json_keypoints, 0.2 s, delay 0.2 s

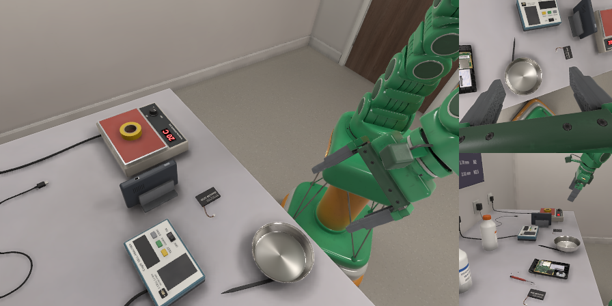R 190 589 325, 50 14 -85, 75 -56 36, 94. Camera 279 916 707, 20 -64 -74, -92 -39 8
{"arm": {"points": [129.4, 572.7, 426.9, 147.1, 620.7, 304.3, 232.8, 557.4, 344.9]}}

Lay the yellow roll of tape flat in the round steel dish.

{"arm": {"points": [207.1, 539.6, 418.3, 227.9, 593.9, 298.9, 308.1, 520.8, 334.0]}}
